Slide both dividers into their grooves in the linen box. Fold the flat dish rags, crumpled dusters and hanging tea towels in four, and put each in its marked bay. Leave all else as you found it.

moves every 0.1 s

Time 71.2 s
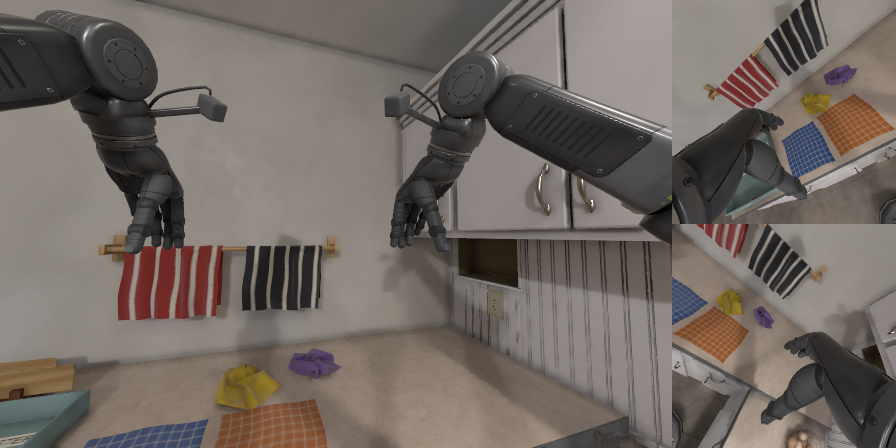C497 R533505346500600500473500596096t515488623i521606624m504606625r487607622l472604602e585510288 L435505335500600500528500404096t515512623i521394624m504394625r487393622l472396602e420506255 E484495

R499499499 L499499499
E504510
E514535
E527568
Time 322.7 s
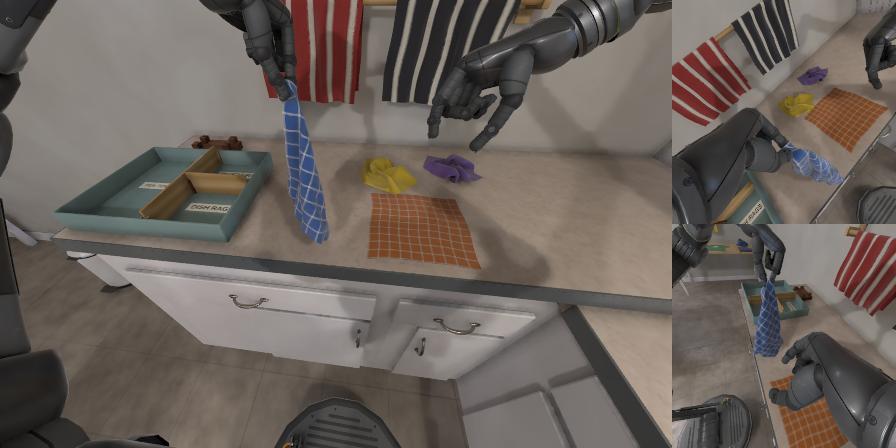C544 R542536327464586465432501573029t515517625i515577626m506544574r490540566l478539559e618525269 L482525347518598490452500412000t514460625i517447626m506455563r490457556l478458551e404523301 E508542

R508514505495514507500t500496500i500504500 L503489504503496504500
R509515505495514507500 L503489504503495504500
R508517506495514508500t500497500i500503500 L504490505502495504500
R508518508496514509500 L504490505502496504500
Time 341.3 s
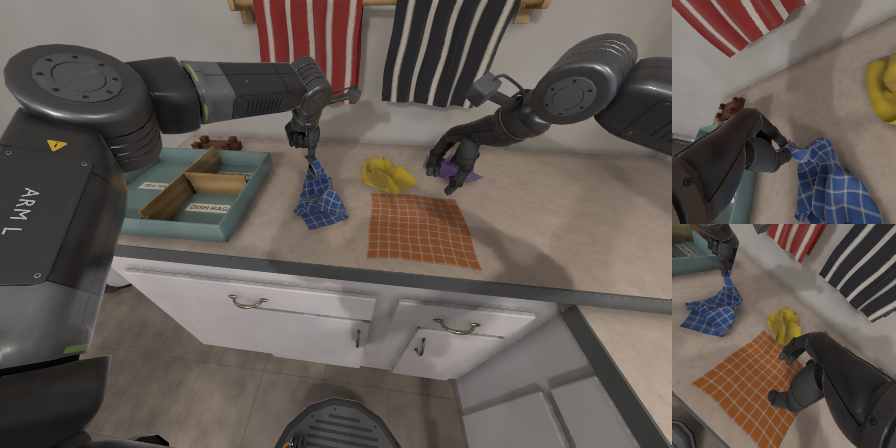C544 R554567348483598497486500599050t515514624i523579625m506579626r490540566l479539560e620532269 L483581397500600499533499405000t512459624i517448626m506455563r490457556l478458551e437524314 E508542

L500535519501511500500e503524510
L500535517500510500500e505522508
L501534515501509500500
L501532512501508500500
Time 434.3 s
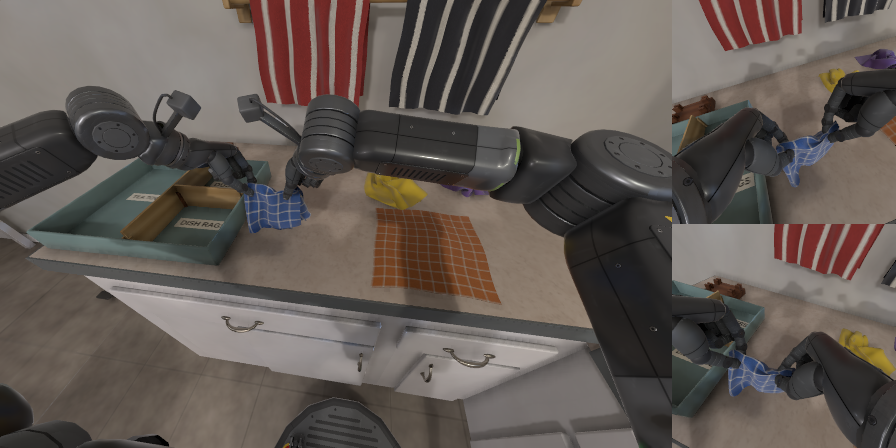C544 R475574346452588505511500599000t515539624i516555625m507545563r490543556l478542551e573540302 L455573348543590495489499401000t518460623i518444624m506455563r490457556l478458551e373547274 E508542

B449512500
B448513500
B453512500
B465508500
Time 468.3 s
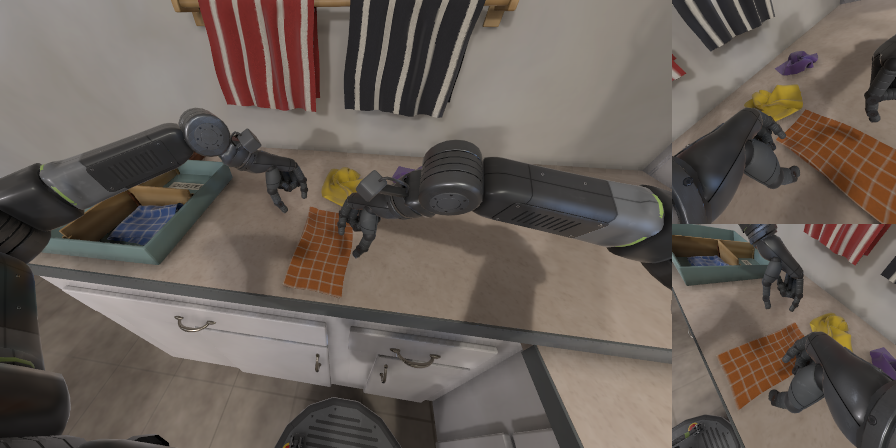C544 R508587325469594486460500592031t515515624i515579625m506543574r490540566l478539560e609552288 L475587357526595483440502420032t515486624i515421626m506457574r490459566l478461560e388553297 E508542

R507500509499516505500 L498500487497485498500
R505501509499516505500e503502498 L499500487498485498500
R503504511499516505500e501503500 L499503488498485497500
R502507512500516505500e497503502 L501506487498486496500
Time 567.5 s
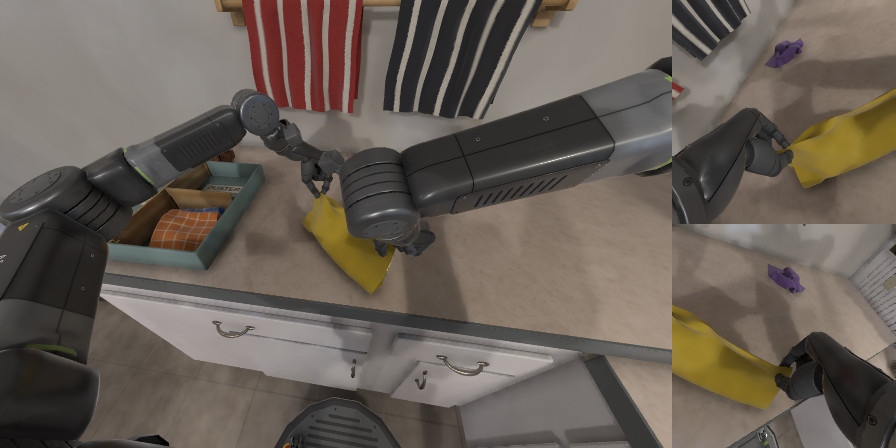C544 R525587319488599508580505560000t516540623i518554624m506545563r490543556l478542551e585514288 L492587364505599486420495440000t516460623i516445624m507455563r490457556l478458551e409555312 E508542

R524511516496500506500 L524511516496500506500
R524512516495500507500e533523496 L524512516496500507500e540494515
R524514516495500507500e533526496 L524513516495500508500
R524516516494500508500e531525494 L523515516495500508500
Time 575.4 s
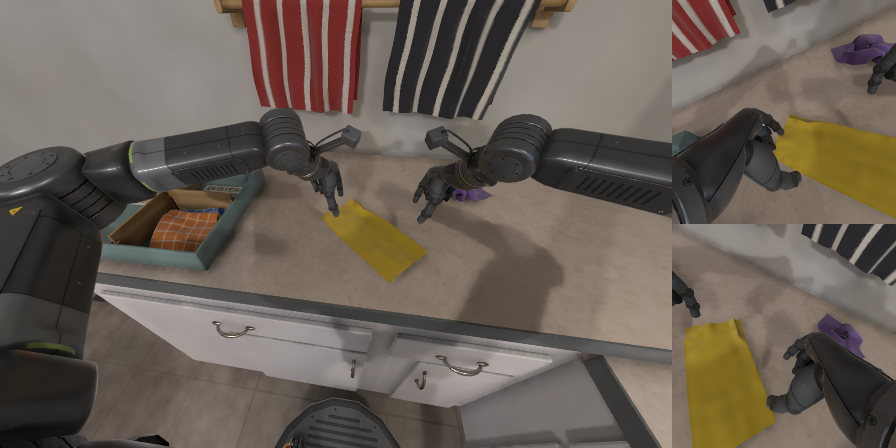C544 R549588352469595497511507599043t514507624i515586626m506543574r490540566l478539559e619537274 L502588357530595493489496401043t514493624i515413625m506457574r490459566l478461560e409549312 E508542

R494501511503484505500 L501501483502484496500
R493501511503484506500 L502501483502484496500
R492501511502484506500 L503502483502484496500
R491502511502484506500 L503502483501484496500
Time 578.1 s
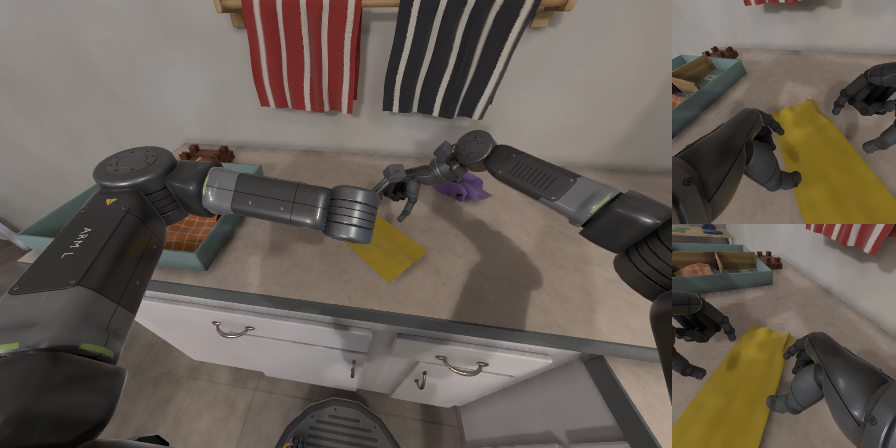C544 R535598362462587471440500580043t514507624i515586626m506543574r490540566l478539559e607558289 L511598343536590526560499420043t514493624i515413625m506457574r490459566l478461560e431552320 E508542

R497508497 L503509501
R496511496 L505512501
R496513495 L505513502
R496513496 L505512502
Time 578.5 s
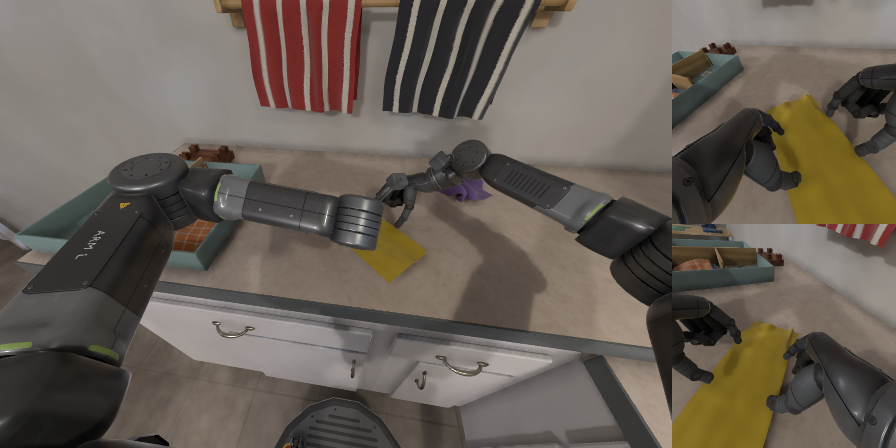C544 R534603360462587471440500580043t514507624i515586626m506543574r490540566l478539559e607560289 L513603344536590526560499420043t514493624i515413625m506457574r490459566l478461560e433555321 E508542

R497510497500499500500 L504510502501499500500
R497507497 L503507501
hold
R499501498 L500500499500500500500
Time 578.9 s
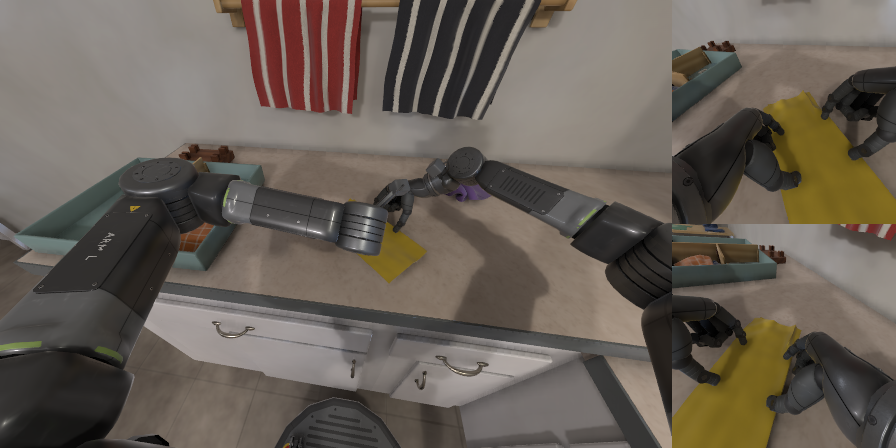C544 R533605360462587470439501579043t514507624i515586626m506543574r490540566l478539559e607562289 L514605345535590527561500421043t514493624i515413625m506457574r490459566l478461560e435557321 E508542

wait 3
R499499499
R498500499 L500501500
R498502498 L500502500
R497503498 L500503500
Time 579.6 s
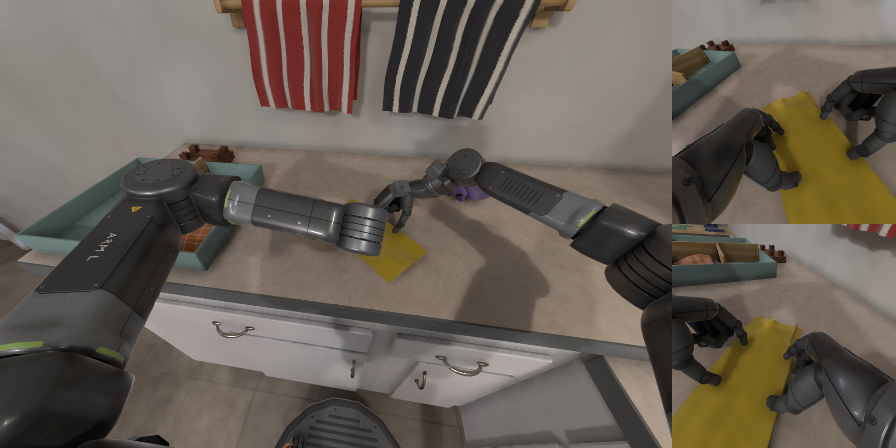C544 R533606360462587470439501579043t514507624i515586626m506543574r490540566l478539559e607563289 L514606345535590527561500421043t514493624i515413625m506457574r490459566l478461560e436557321 E508542

R498503498 L500502500
R498502498 L501502500
R498502497 L501502500
R498502497 L501503500
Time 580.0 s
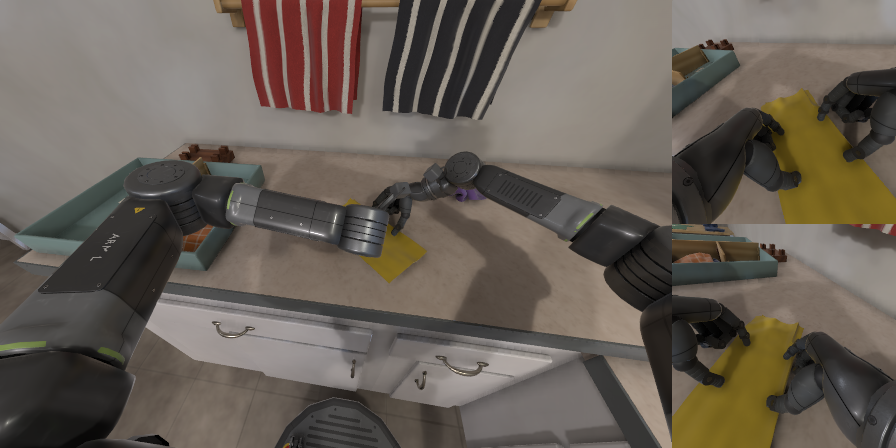C544 R532607359462587470439500579043t514507624i515586626m506543574r490540566l478539559e607563289 L515607346535590527561500421043t514493624i515413625m506457574r490459566l478461560e436558321 E508542

R498503498 L500503500
R498503498 L500503500
R497504498i500500499 L500503500
Rt501500500
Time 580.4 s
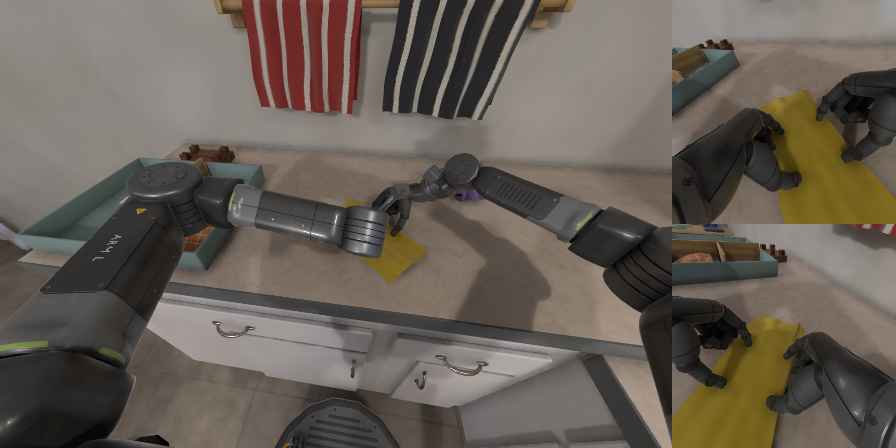C544 R532608359461587471439500579044t515506624i515586625m506543574r490540566l478539559e607564289 L515608346535590527561500421044t515493624i515413625m506457574r490459566l478461560e436558322 E508542

Lt500500501
Ri500501500
Lt500500501
hold
Rt499502500
Lt499499500i500504500
Lt499494500i500509500m500500498r500500498l501499498
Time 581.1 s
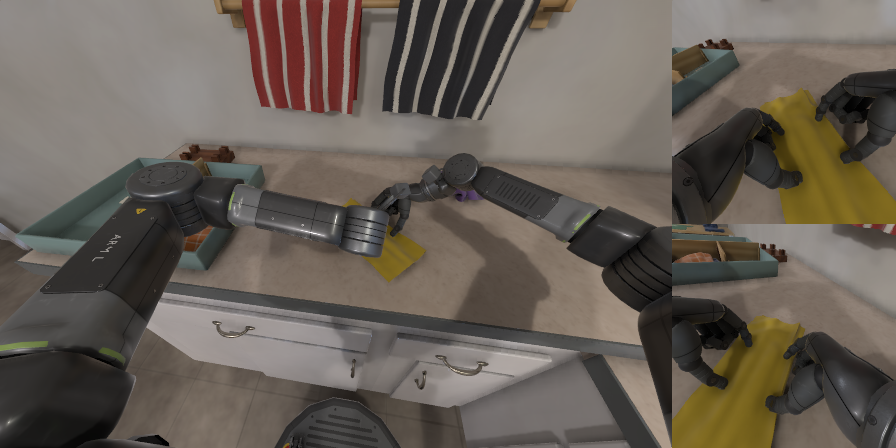C544 R532608359462587470439500579044t516506624i515587625m506543574r490540566l478539559e607564289 L515608347535590527561500421043t516493625i515415625m506457574r490459566l478461560e436558322 E508542

Lt500488499i501514499m500500497r500500497
Lt500488499i501512499m500500497l501499497
Rt499503500i500498500 Lt499490499i500509499m500500497r500500497
Rt499506500i500494500 Lt498493499i500505500m500500497r500500497l500500498
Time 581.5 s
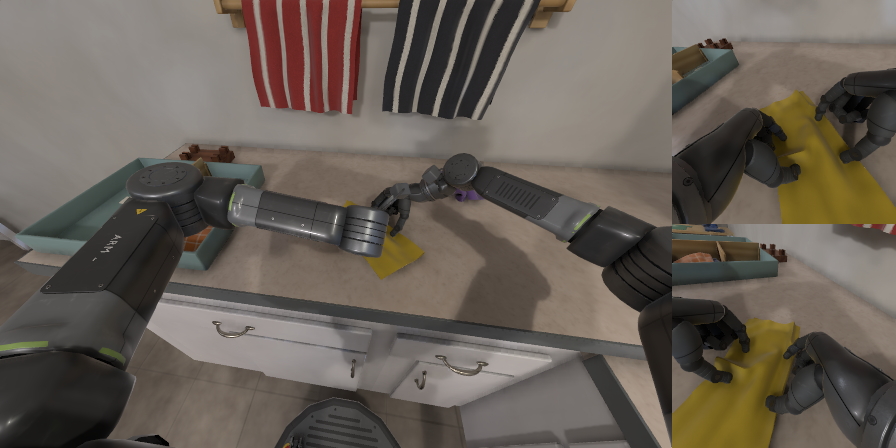C544 R532608359461587470439500579044t516506624i515586625m506543574r490540566l478539559e606564289 L515608347535590527561499421026t517483624i516427624m506457570r490459562l479460556e436559322 E508542

Rt500514500i501485500m500500497r500500498l501500498 Lt498496500m500500497l500500498
Rt500523498i501477498r500500497 L500503500m500500497r500500497l500500498
R499504498t500523497i501478497m500500497l501501497 L500503499
Rm500500497r500500497 Lt498501500i499498501m500500501r500499500l501500500
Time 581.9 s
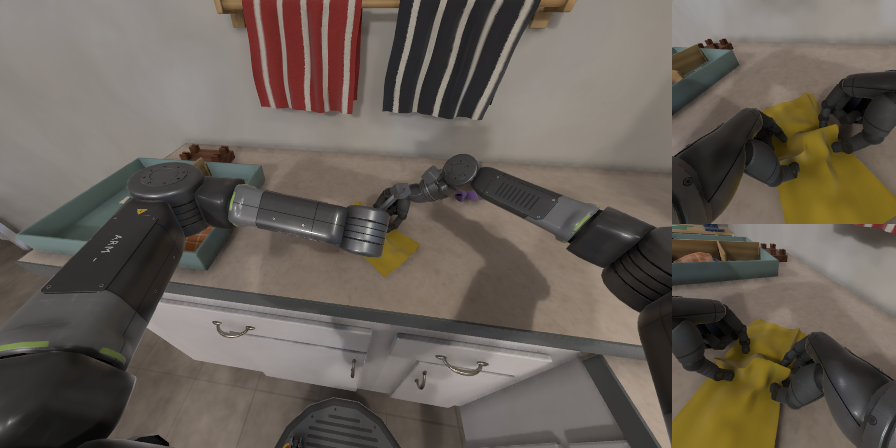C544 R531608359462587470439500579012t517527623i517563623m506543571r491540563l479540556e607564289 L515608347535590527561499421023t517481624i516429625m506457567r490460560l479460554e437559322 E508542

Rt499507499i500495499m500500497r500500497l500500498 Lt498504500i499493501m500500505r500500502l501501502
Rt498501501i499500501m500500497l500500498 Lt498507500i499490500m500500506r500500506l501502503
R499503499t498498502i499502502m500500497r500500497l500500498 L499503499t498507500i499489500m500500506l500502503
Ri499503502m500500497l500501498 Lt498507500i499489500r500500504l500500502
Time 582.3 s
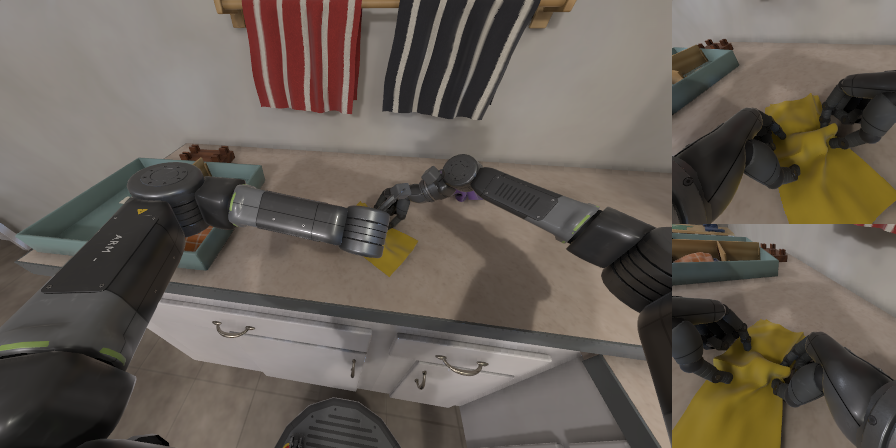C544 R531608359461587470439500579007t517531623i516561623m507543567r491540560l479540554e607564289 L515608347535590527561500421031t517485624i515422625m506457574r490460565l479462558e437559322 E508542

R499504498i499502501m500501498r499501499 Lt497506500i499491500l500500501
Ri499502501m500501501l500500501 Lt497505501l500499501
Rm500500503r500501502 Lt497504501i499495501l500500501
Rm500500504r500500503l500499503
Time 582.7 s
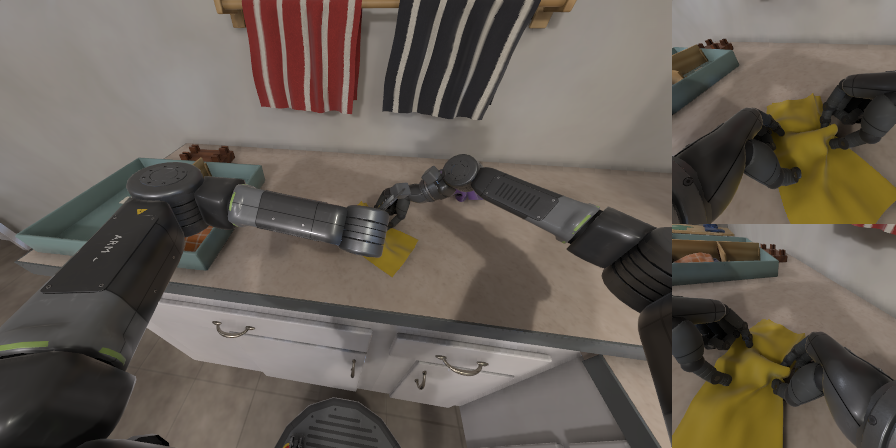C544 R531608359461587470439500579007t517531623i516561624m507544568r490541560l478540554e607564289 L515608347536590527561500421037t516488625i515415625m506457575r490460566l479461559e437559322 E508542

Rt498497501i499503501m500500502r500500502l500500502 Lt498499500i500502501l500500501
Rt498494501i499506501m500500502r500500502l500500502 Lt498497500i500504500
Rt498489501i499513501m500500502r500500502l500500502 Lt499497500i500503500
Rt498485501i499517501m499501503
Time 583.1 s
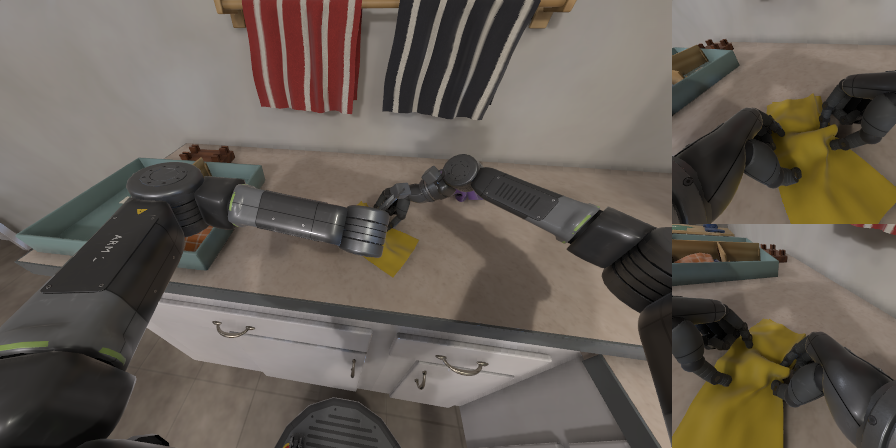C544 R531608359461587471439500579013t517527624i516566624m507544571r490541563l478540557e607564289 L515608347535590527561500421037t516488625i515416626m506457575r490460566l478461560e437559322 E508542

R500504499t498485501i499516501m500500502r500500502l500500502 Li500504500
Rt497486501i499514501m500500502r500500502
Rt497489500i499511501m500499503r500500502 Lt498502500
Rt497491500l501499501 Li500504500
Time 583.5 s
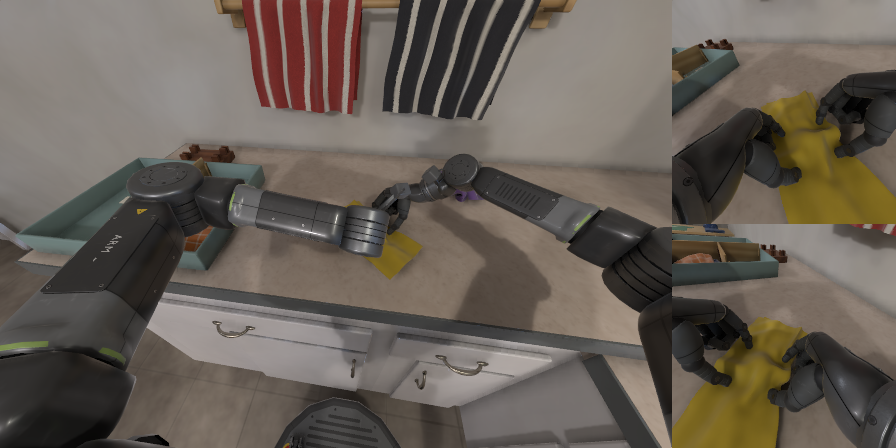C544 R531608359461587471439500579032t516514624i516580625m506544574r490541565l478540559e607564289 L515608347535590527561500421037t517489625i515417626m506457575r490460566l478461560e437559322 E508542

Ri499506500m500500501 L500503499t499497499m500500499
Rt497495500i499504500 L500503499t499488499i501512499m500500497r500500497l501499498
Rt497500500i499502500 Lt500479497i502520497
Rt499510499i500491499m500500499r500500499l500500499 Lt500478496i502523496m500500497r500500497l501499497
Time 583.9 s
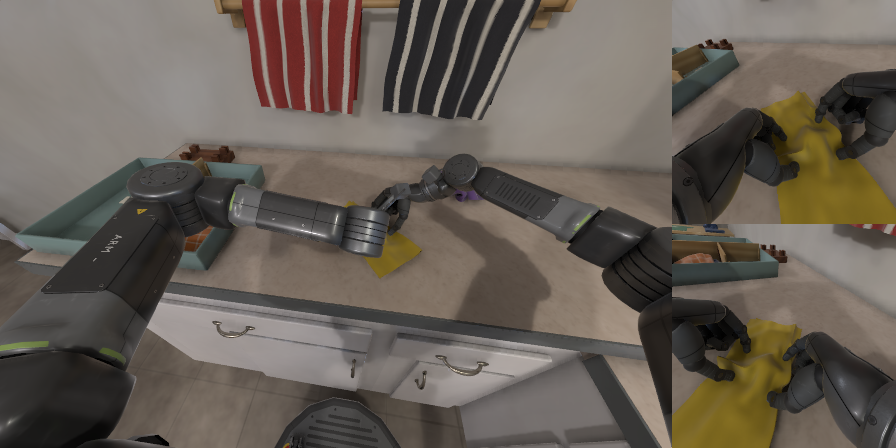C544 R531608359461587470439500579036t516512624i515583625m506544574r490541566l479539559e607564289 L515608347535590527561500421017t518476624i517431624m506457572r490460564l479460558e437559322 E508542

Rt500519498i501482498m500500497r500500497l500500497 Lt499484497i501515497m500500497r500500497l501500497
Rt501525496i502477496 L500502500t498494499i499505499m500500497r500500497
Rt500518497m500500497r500500497 Lt498500501i499499501m500500497r500500497l500500498
Rt499508498i500493499m500500497r500500497l501501498 Lt498503502i499496502m500500497r500500497l500500498
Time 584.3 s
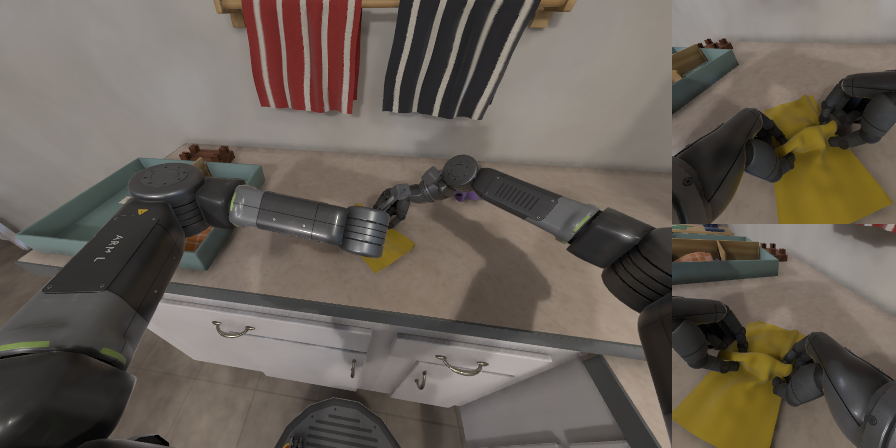C544 R531609359461587470439500579005t518533621i517562622m506544571r490540563l479539557e607564289 L515608347535590527561500421002t517466621i517440622m506457569r490460561l479460555e437559322 E508542

Rt498500501i499501502m500500497l501501498 L499502499t498504502m500500497
R499502499t498497502i499504502m500500497r500500497l501501498 L500503499m500499498r500499499l500499499
R499503498t498497502m500500497r500500497l500500498 Li499497501m500499500l500499500
R499504498i499504502r500501498l500501498 L500503499m500500502r500499502l500500502
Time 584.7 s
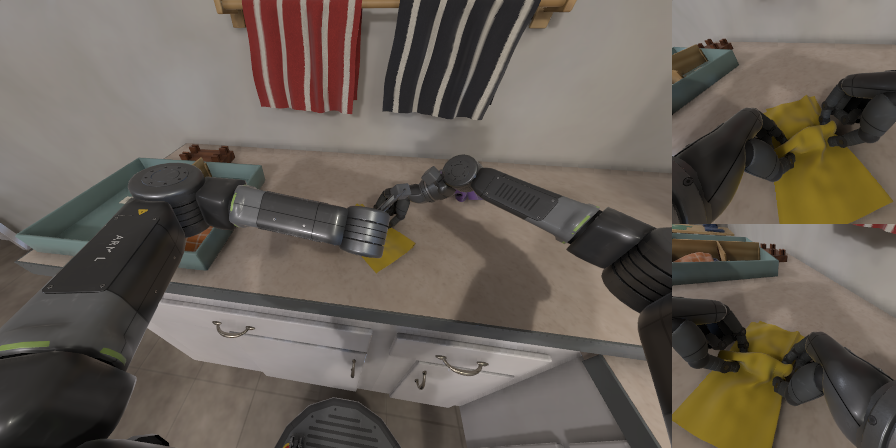C544 R531608359461587470439500579004t517534622i517562623m506544567r490541559l479540554e607564289 L515608347535590527561500421004t517466622i516439624m506456566r490459559l479460554e437559322 E508542

Rr500501500l500501499 Lt498505502m500500502
Rt498493502i499505502m500500502l500500501 Lt498507502i499494502m500501503r500500502
Rt498488502i499511502r500499504l501499504 Lt498512502i499489502m500501504r500501503l500500502
Rt498485502i499514502m500500507l500499503 Lt498515501i499487501m500502504r500502503
Rt498484501i499514501 Lt498515501i499487501m500501503r500501503l500500502
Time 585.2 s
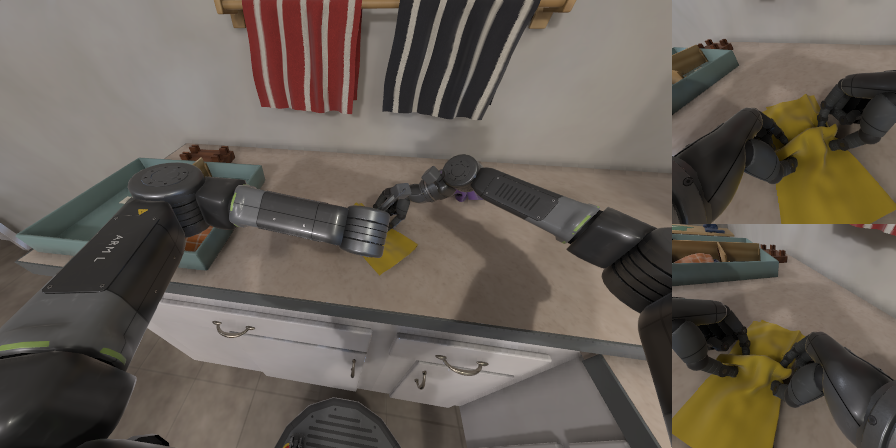C544 R531608359461587471439500579015t517526624i516568625m507543571r491540562l479540556e607564290 L516608347535589527561500421016t517475624i516431625m506458571r491460563l478460557e437559322 E508542

Rt497486501i498513501m500500505r500500502l500500502 L499504499t497513501i499488501m500500502l500500502
R500505499t497488500i498511500r500500502l500500502 Lt497510501i499490501m500498503r500500502
Rt497490500i498509500 Lt497508500i499491501r500500502
Rt496492500i498507500r500500502l500500502 Lt496506499l501501501
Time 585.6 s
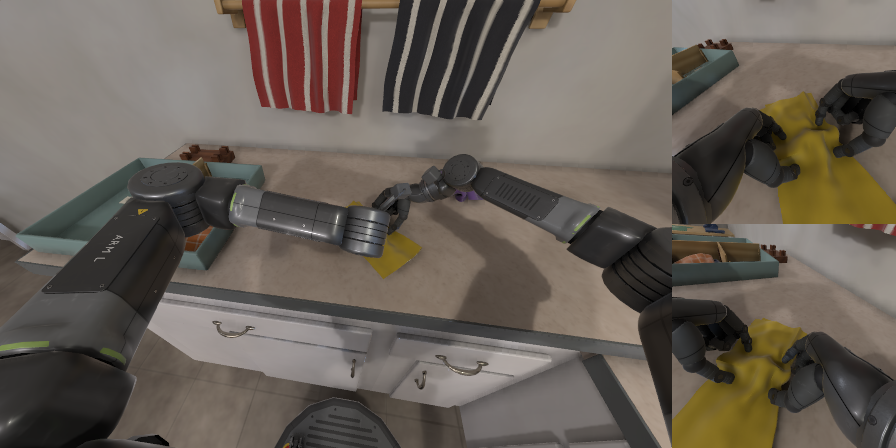C544 R531608359461587471439500579030t516516624i515578625m507544574r491540564l479540558e607564290 L516608347536589527561500421029t517484624i516424625m506456574r491461566l478460558e437559322 E508542

L499504500i499494500
Rt499504500i500497500l500499501 Lt496503500
R500505499t500514499i501489499m500500498r499500499l500500499 Lt499496500i500502500m500500499
Rt500522497i502481497m500500497r500500497l500500497 Lt500488500i501511499m500500497r500499498l500500499
Rt500524495i502479496m500500497l501500497 L498503499t501480498i502519497r500500497l500500497
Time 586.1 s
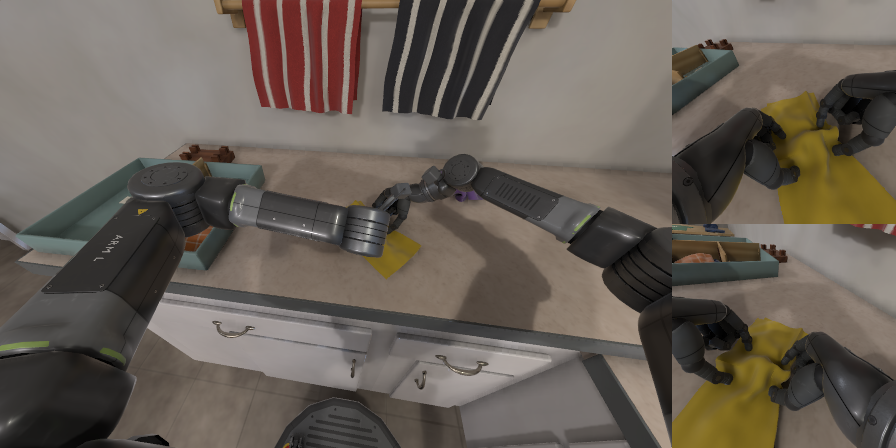C544 R531608359461587470439500579018t517524624i516570624m507544572r490540564l478540558e607564289 L515608347535589527561500421029t516484624i516424625m506456574r491460566l479461559e437559322 E508542

Rm500500497r500500497l501501497 L499504499t501477496i502522495m500500497
Rt498506499i500496500m500500497r500500497 L499503499t499481496i501517496m500500497r500500497
Rt498498502i499503502m500500497l500500498 Lt498492498i500506499m500500497r500500497l501499498
R499502498t498496503i498505503m500500497r500500497l500500498 L499501499t498501501i499499502m500500497l501499498
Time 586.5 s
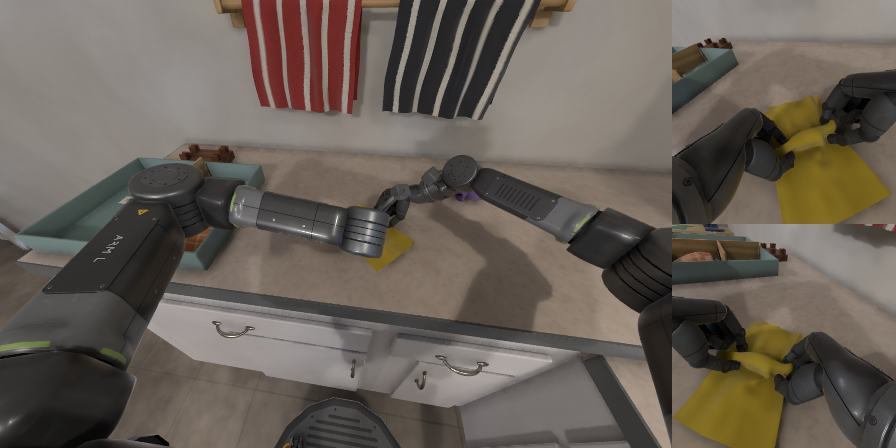C544 R531609359461587470439500579000t517538621i517557622m507544569r490540561l479540555e607564289 L515609347535590527561499421000t518463621i517444622m506456570r491460562l479461556e437559321 E508542

R499503498t498495502m500500497l500500498 L500502499t498503502i499497502m500500497r499500497l501499498
R499504498r500501499 Lt498504502i499497502m500500497r499500497l500500498
Rt498496502m500501500r499502500 Lm500500497r499499498l500499498
R499505499i499505502m500500502r499501502l500500501 Li499497502m500500499r500498499l500499500
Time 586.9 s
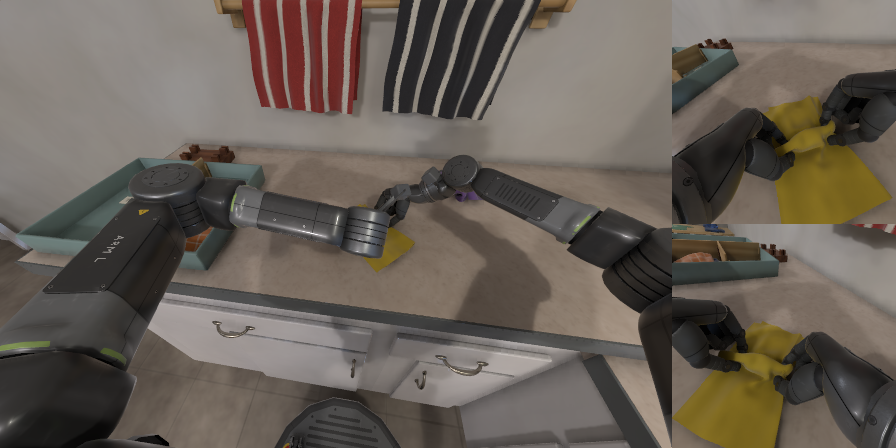C544 R531608359461587471439500579000t517536622i516559623m507544566r490541559l479540553e607564289 L516608347535590527561500421000t518464622i517443623m507456566r490460559l479460553e437559322 E508542

Rt498496502 Lt498504502i499496502m500500501r500498500
Rt498494501i499506501m500500502r500500502l500500502 Lt498506502i499494502m500500502r500500501l501500502
Rt498490501i499509501m499501503r500499504l501498503 L499504500t498509502i499489502m500500505r500501504l500500503
R499505499t498487501i499511501m499501504r500499505l501499503 Lt498512501i499487501l500502505
Rt498487502i499510502r500499505l501499503 Lt497512501i498487501
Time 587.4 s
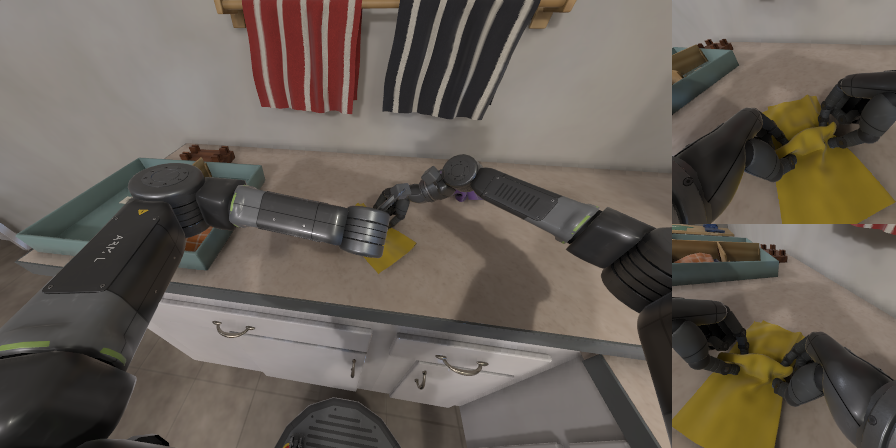C544 R531608359461587471439500579010t517530623i516565624m506545571r490540564l479539557e607564290 L516608347535589527561500421009t518471624i516437624m507456570r490460563l479460557e437559322 E508542

Rt498488502i499510502m500500502r500500502l500500502 L499504499t496511501i498488501m500500502r500500502
Rt497490502i498509502m500500502r500500501l500500502 Lt496509501i498490501m500500502r500500502l500500502
R500505499t497490501 L499504499t496508501i499490501r500500502
Rt498497501i499502501m500499502 L499504499t497501501i499497501m499500503r500500502
